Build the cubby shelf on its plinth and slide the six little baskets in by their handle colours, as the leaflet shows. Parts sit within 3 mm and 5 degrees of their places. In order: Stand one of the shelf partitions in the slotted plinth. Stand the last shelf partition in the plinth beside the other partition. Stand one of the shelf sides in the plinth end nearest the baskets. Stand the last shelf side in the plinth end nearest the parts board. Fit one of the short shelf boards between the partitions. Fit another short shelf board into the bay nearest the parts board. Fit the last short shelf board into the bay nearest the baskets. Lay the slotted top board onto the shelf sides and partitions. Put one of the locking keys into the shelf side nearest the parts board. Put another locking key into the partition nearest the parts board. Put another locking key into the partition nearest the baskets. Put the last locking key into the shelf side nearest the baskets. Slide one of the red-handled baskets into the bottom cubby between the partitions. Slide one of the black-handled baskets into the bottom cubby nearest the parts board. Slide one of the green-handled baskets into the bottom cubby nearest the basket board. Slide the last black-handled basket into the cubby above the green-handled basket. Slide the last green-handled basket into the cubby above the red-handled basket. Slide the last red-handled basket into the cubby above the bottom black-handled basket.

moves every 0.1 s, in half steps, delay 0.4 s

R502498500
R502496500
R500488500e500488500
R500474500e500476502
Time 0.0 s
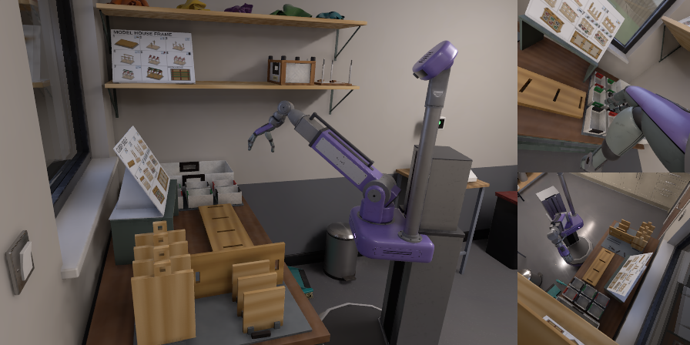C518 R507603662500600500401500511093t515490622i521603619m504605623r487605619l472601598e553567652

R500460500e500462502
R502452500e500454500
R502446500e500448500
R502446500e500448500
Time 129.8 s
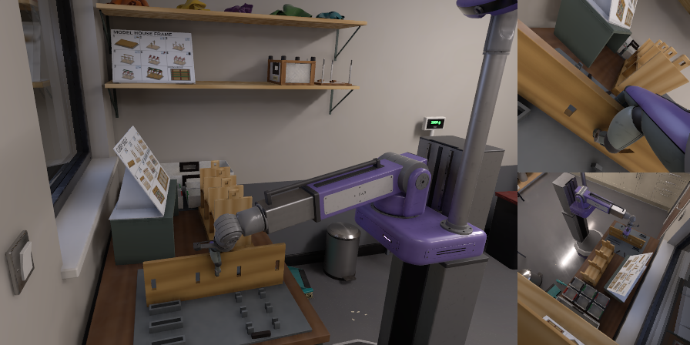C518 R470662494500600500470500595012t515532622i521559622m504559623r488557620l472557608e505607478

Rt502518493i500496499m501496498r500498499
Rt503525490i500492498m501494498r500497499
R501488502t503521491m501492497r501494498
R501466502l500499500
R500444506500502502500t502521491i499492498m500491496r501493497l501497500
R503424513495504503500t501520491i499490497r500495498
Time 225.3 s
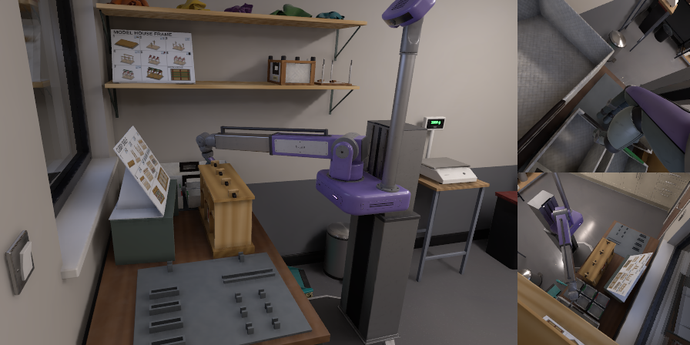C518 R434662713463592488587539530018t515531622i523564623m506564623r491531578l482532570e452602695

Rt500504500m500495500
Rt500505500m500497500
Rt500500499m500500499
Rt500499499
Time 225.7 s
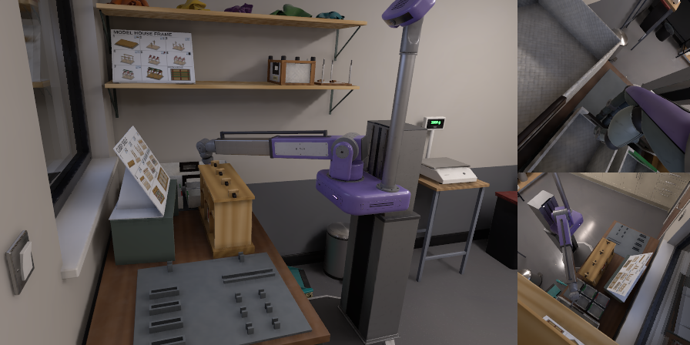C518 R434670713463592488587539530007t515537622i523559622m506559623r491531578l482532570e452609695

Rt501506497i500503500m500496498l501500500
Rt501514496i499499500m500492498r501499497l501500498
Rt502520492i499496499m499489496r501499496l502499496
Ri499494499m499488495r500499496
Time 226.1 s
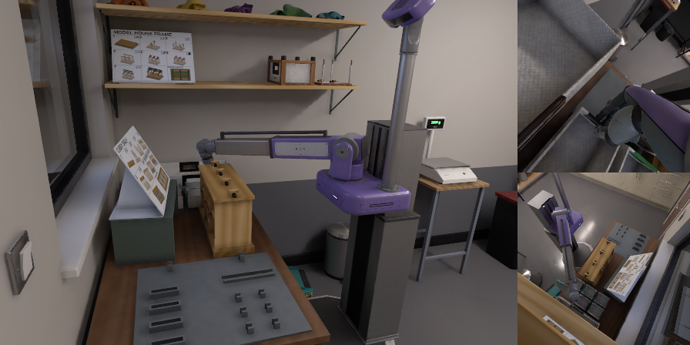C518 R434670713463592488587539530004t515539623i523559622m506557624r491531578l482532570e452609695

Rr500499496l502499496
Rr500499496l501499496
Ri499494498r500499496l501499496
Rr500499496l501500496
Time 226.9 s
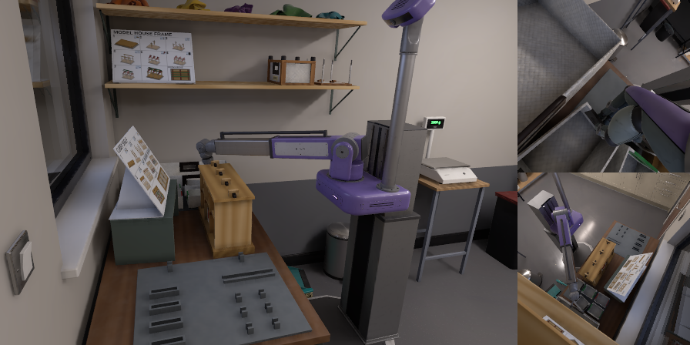C518 R434670713463592488587539530001t516542622i523560622m507555623r492529572l483530563e452609695

hold
Rr500500497l500501499
hold
hold
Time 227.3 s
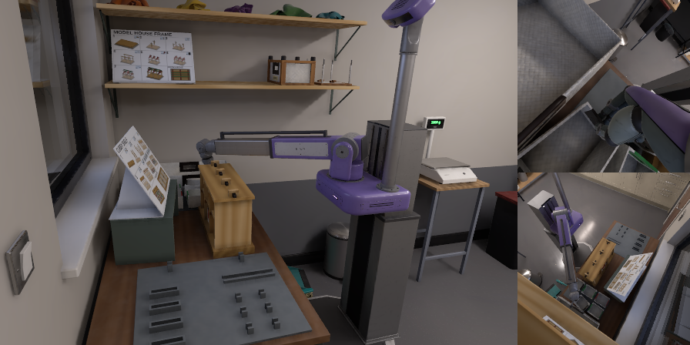C518 R434670713463592488587539530001t516542622i523560622m507555623r492528568l484530559e452609695

R504470501
R506440500500498500500
R516410500500496500500t499516493m499489494r500501498
R529398499498494500500
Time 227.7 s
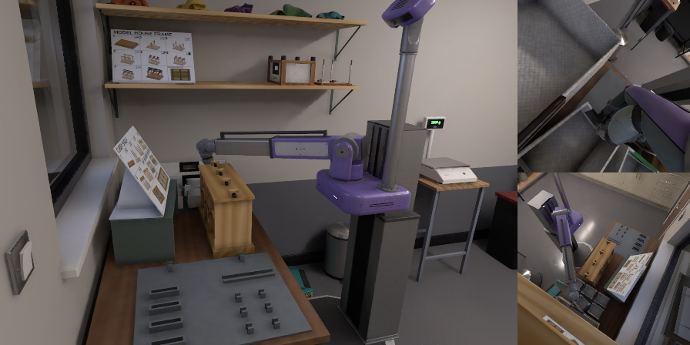C518 R435670713463592488587539530001t516542622i523560622m507555623r492528565l483531557e452609695

R545394503
R556398508500496502500
R572414516
R585430524500496500500
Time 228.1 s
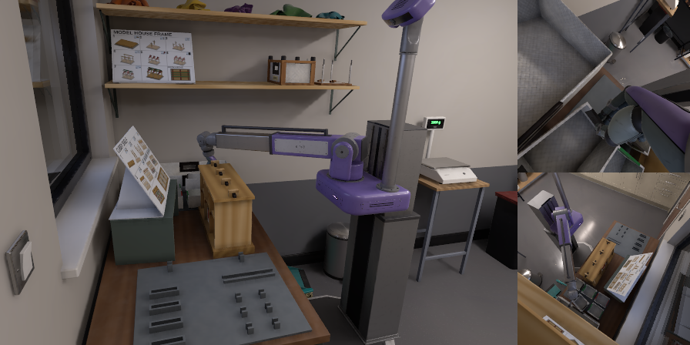C518 R437657713463592487587539531001t516542622i523560622m507555623r492528565l483531557e453600694

R594444526500496498500
R599462523500494498500
R592508519500494498500
R578550518500494498500
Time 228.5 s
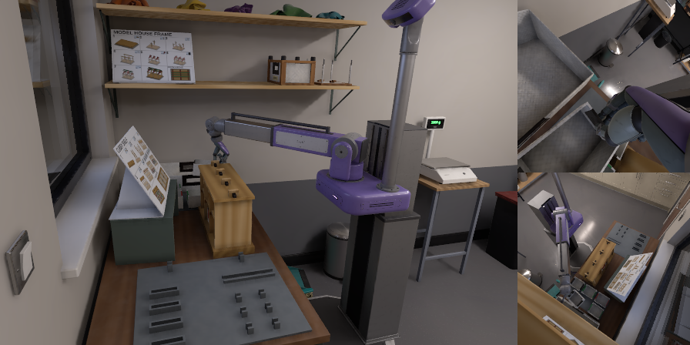C518 R449638715463592486586540533001t516542622i523560622m507555623r492528564l483531557e464583696

R557566512
R537554507502498499500
R518530503
R506510500
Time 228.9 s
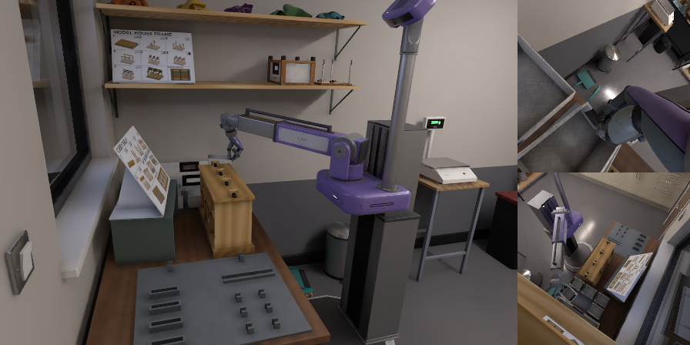C518 R468635720464592484584539537001t516542622i523560622m507555623r492528564l483531557e482577699

Rt499515493i500495499m498489494
hold
hold
B499502500
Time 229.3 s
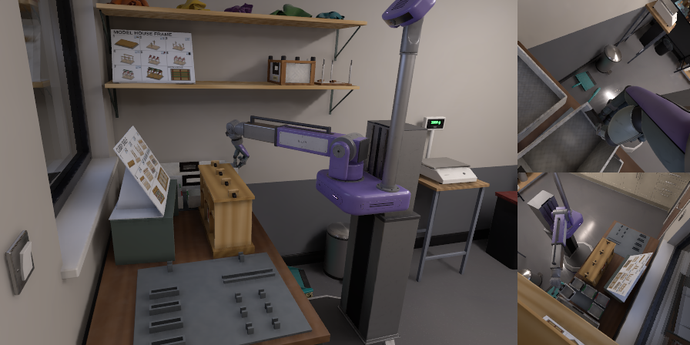C518 R474644722465593484584538538001t516542622i523560622m507555623r492528564l483531557e489587700

B496508500
B491516500
B486525500
B481533500
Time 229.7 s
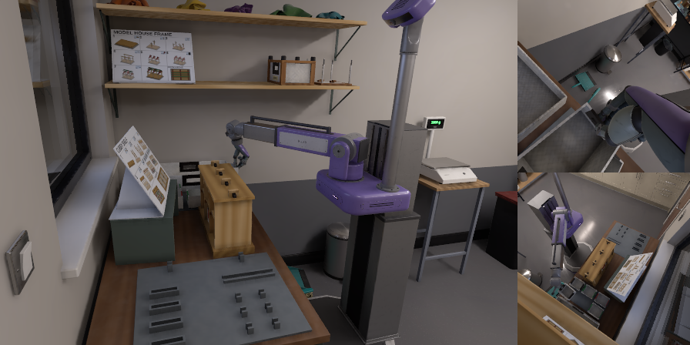C518 R474644722466593485584538538001t515542622i523560622m505555623r492528564l483531557e489587700

B477541500
B474547500
B471552501
Rt498515493m500490495 B469555501
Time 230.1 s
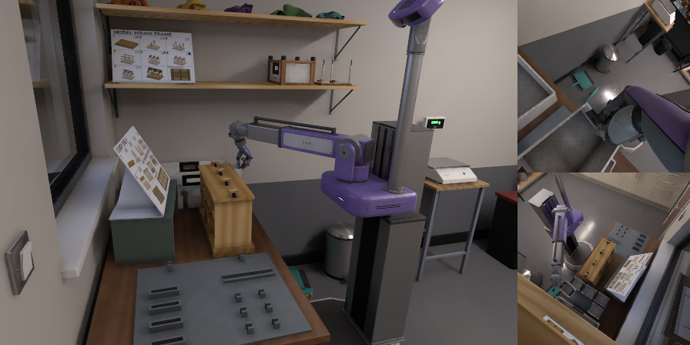C518 R481644716466593484584538538001t515542622i523560622m505555622r492528564l483531557e494587694

B468558500
B466560500
B466561500
B466560500
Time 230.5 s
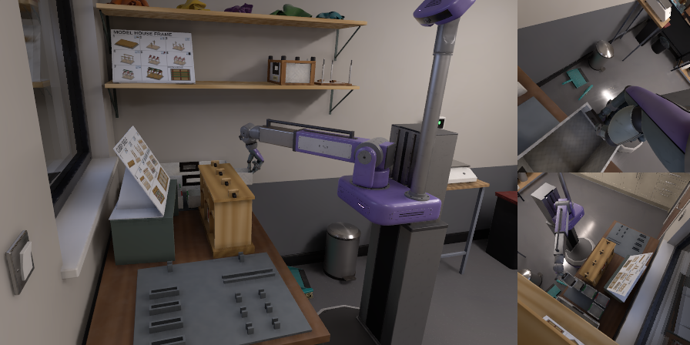C518 R497644699466593484584538538001t515542622i523560622m505555623r492528564l483531557e510587679

B468557500
B471553501
B473548501
B476543500
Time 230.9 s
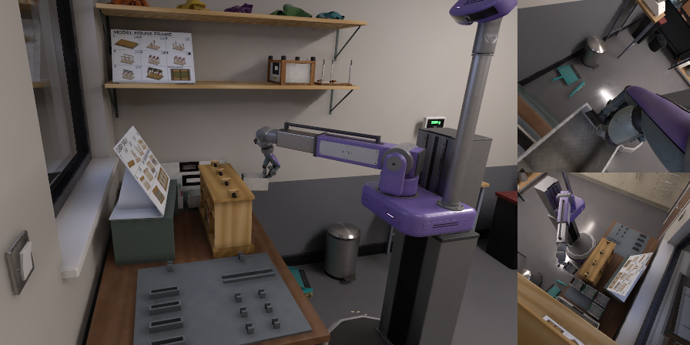C518 R518644678466593484584538538001t515542622i523560622m505555623r492528564l483531557e530587658

B480536500
B484529500
B489520500
B494511500
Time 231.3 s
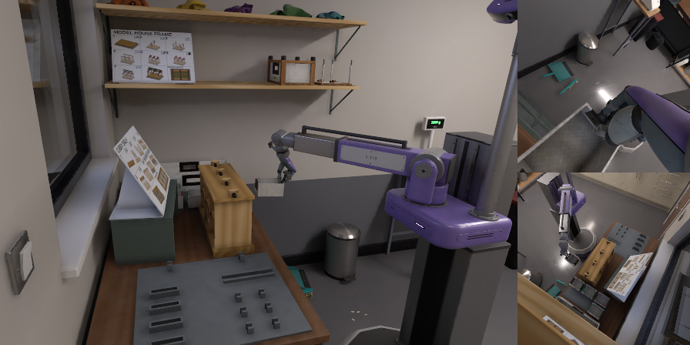C518 R535644660466593485584538539001t515542622i523560622m505555623r492528564l483531557e548587640

hold
hold
hold
hold
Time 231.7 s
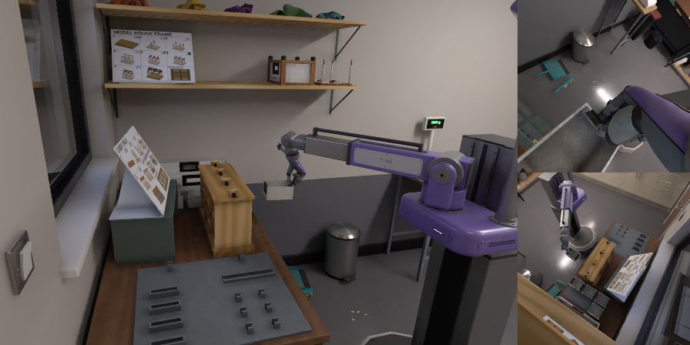C518 R544644651465593485584538539001t515542622i523560622m505555623r492528564l483531557e559587629

hold
R495506472500498500500
R486516443500496500500
R479524414500496500500
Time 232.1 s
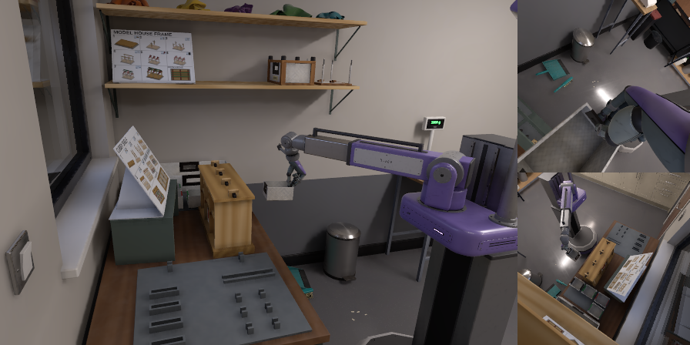C518 R544644651466593484584538539001t515542622i523560622m505555623r492528564l483531557e559587629

R476528401500494500500
R474532392500494500500
R474532392500494502500
R472532392498494501500t497515493i499494498
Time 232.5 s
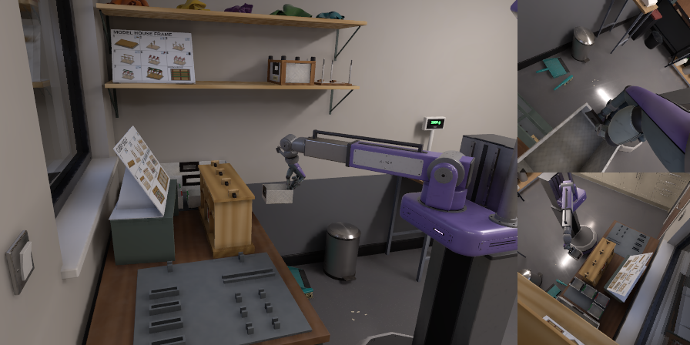C518 R542647644466593484584537540001t515542622i523560622m505555623r492528564l483531557e558589624

R472532392498492501500
R470530393500494498500
R470528399503494497500
R469522418503496497500
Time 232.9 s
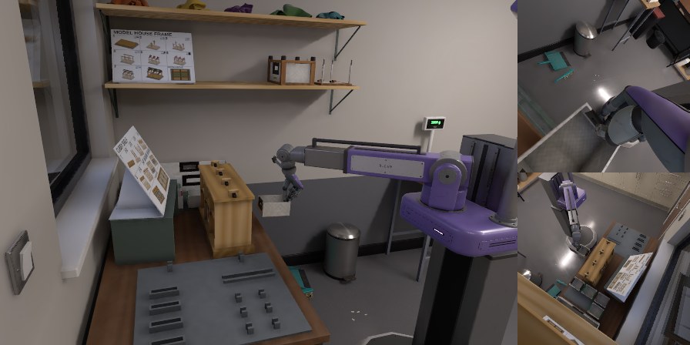C518 R537653622467593483582537544001t515542622i523560622m505555623r492528564l483531557e555594605

R469512443503498497500
R480504472
hold
hold
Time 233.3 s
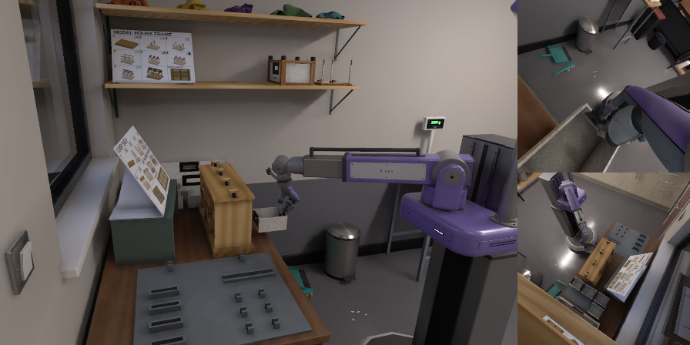C518 R531660600469594483580535548000t514542622i523559622m505555623r492528564l483531557e550600586

hold
hold
hold
hold
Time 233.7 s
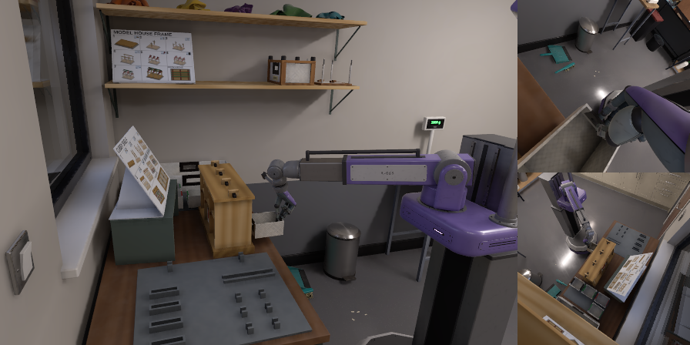C518 R528661595470594484581534548000t514542622i523559622m505555623r492528564l483531557e546602579

R501500502
hold
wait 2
R484500496498504500500t499515494i500495499m501489495
R469504492494508499500
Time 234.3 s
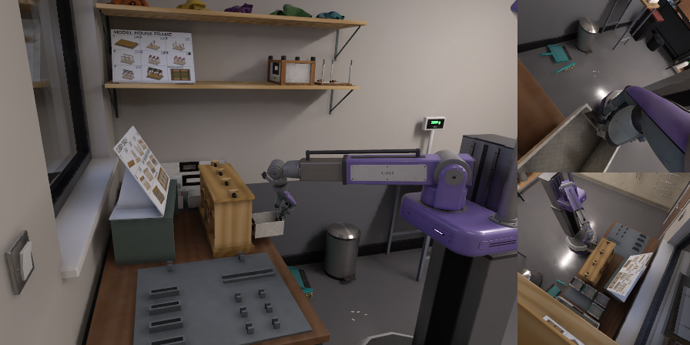C518 R528661595470594484581534548000t514542622i523559622m505555623r492528564l483531557e546602579

R452508488493506502500
R442510485495502511500
R440510483496500516500
R444510484496500516500
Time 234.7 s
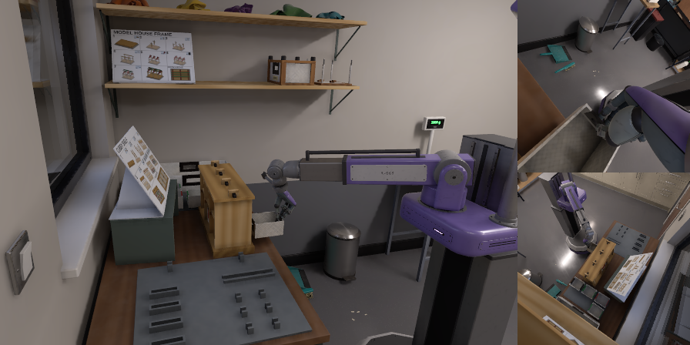C518 R527662595470594484581534547001t514542622i523559622m506555623r492528564l483531557e545602579

R462510488
R477512494499500506500t500516493i499497499
R492508498
R498502500
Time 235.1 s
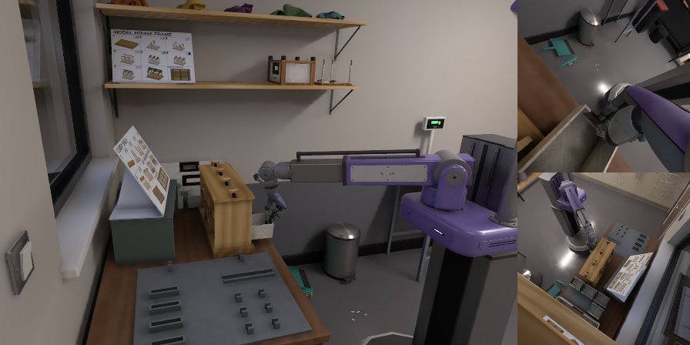C518 R515664592465592481581540544001t514541622i523558622m508555623r492529564l483531557e536604579

hold
hold
Rt499508497i500498500m498494498
Rt499500500i500499500m500501500r500501500
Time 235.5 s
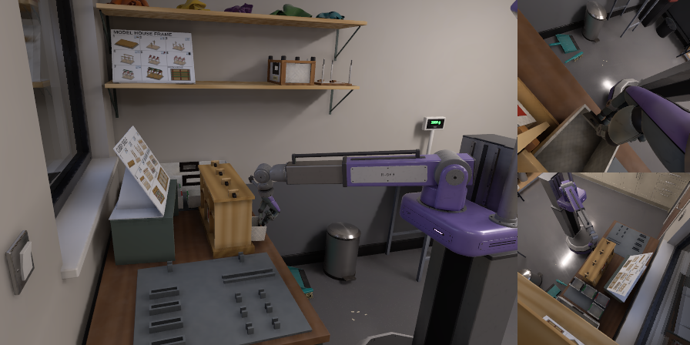C518 R509666590461590480579544543000t515541622i523558622m508555623r492529564l483531557e533606578

Rt500499500i500501500r500501500
Ri500501500r500499500
Rt500500499i500501500m500501500r500499500
Rt500499500i500502500
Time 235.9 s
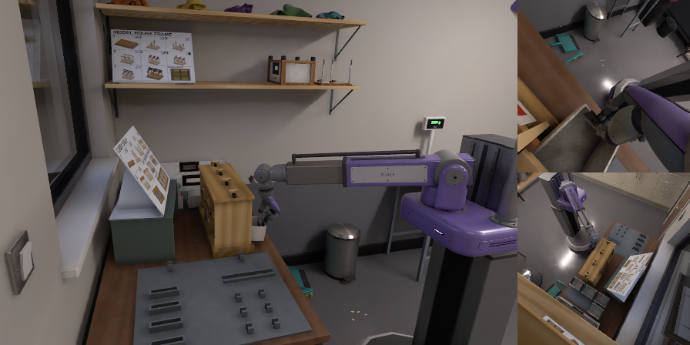C518 R509666590461590480579544543001t515541622i523559622m508555623r492529564l483531557e533606578

Rt500496500i500504500m500504500
hold
Rr500500501l500500501
Ri500500499
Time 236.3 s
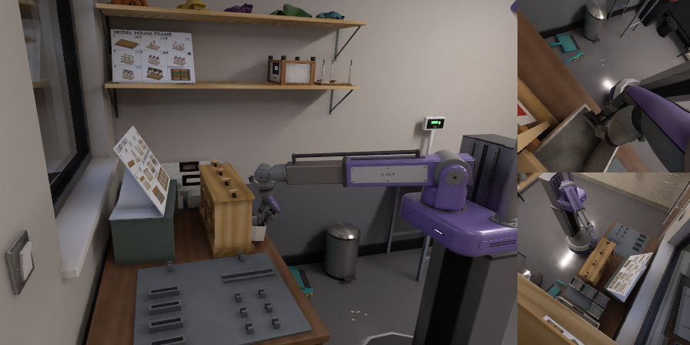C518 R509666590461590480579544543004t515539622i523560622m508557623r493528565l483531557e533606578

Ri500498500
hold
R500496500500504502500i500497500
R497488497496512507500i500497500
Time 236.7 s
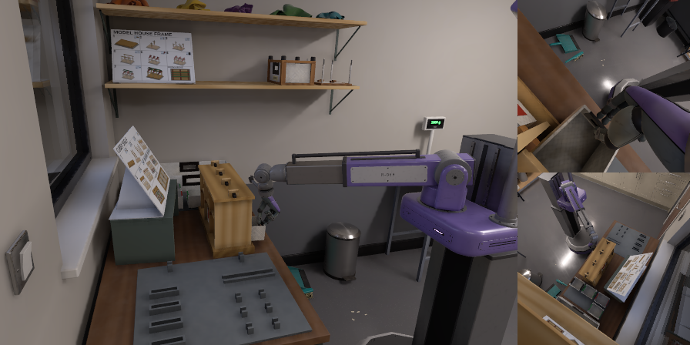C518 R509666590461590480579544543012t515535622i523564622m508561623r493528566l483531557e533606578

R495482495492520516500i500497500
R493482494488524524500i500497500
R493486496486518530500t500498500i500499500m500502500r499500503l500500502
R491492496487510536500
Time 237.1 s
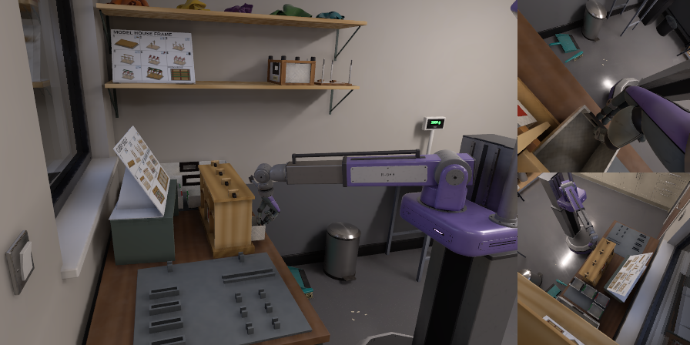C518 R509666590460589480579545542010t515535622i523561622m508561623r493528566l483531558e533605578

R491498496486502538500r500501502l500500502
R490500498486500540500r500501502l500500502
R490500498488500540500l500500502
R490500498488500540500l500500503
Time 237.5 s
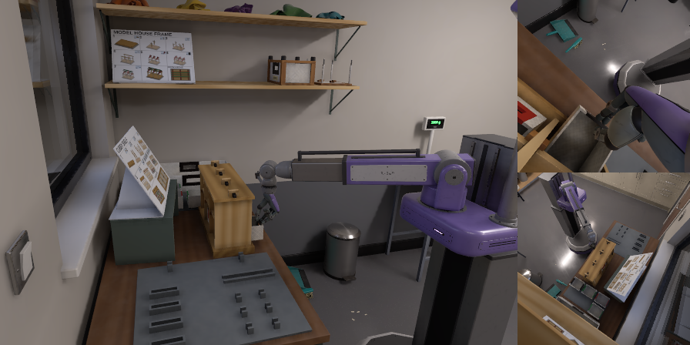C518 R506663589442579480575561527011t515534622i523559622m508562623r492528568l483531559e538603580

R486502497488500540500l500500502
R483504496488500540500
R481504495488500538500
R477504492489498536500i500501500m499500499r500501502l500501502
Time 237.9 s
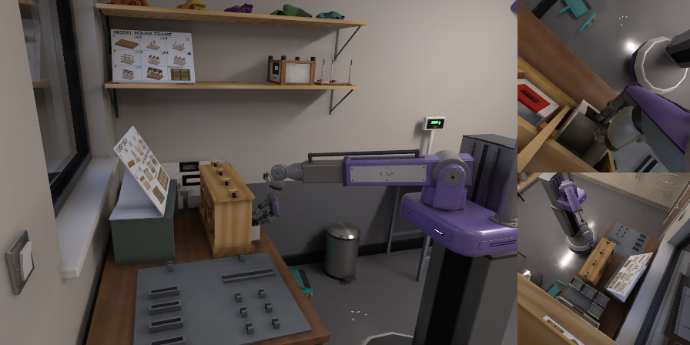C518 R503662588423558474555581519012t515534622i523559622m508563623r492529570l483531561e550606583

R477502492491498529500i500502500r500501503l500501505
R479502495493500521500m499499500l500501506
R483500496495500513500i500502500r499501503
R481500495498500510500r499501503l500501504
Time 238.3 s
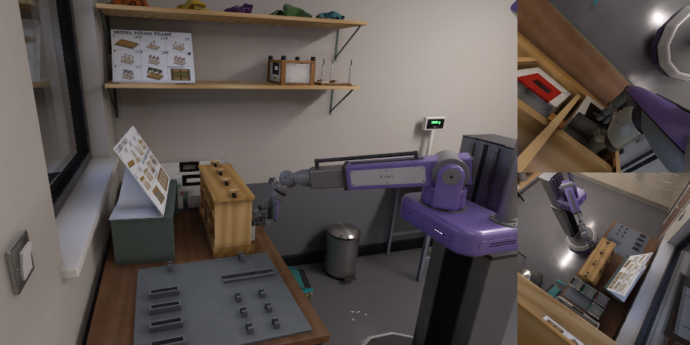C518 R499662587411533470531594511012t515534622i523559622m508563623r492529571l482531562e558613586

R484500496499500506500l500501502
Rr500500501l500500502
hold
hold
